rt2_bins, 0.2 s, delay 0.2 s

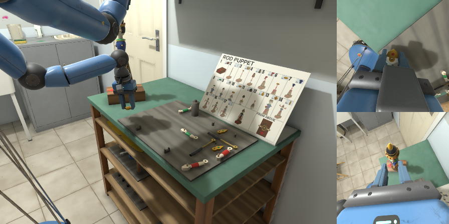R 690 71 481, 32 55 -77, 87 -50 1, 31. L 561 -42 70, 11 -1 -99, 39 -92 5, 35. Base. Camera -120 -724 520, 74 50 -45, 56 -83 0

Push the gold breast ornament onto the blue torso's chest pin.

0 128 128 128 128 128 128 172 133 135 134 116 139 150 188 128 128 128
